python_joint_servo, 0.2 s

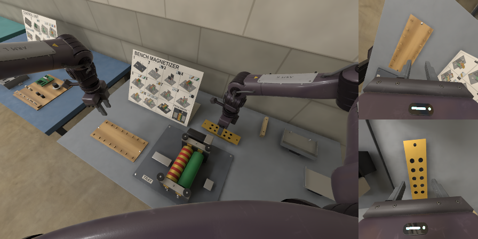R joints 94 43 -125 86 -58 5 84, 507 -279 876, 0 0 -100, 76 -65 0, 70. L joints 111 30 -133 74 -63 26 -148, 589 268 1002, 0 0 -100, 98 -19 0, 36. Torso joints 806. Base. Camera 131 -9 1507, 58 -7 -81, -12 -99 0
right.servo_j([1.636, 0.753, -2.175, 1.505, -1.014, 0.083, 1.463])
right.gripper.move(0.070)
left.servo_j([1.933, 0.529, -2.323, 1.290, -1.102, 0.446, -2.585])
left.gripper.move(0.036)
torso.move(0.806)
base.move(0.000, 0.000, 0.000)

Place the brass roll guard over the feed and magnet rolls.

right.servo_j([1.631, 0.754, -2.173, 1.506, -1.008, 0.075, 1.464])
left.servo_j([1.935, 0.530, -2.323, 1.292, -1.104, 0.447, -2.585])
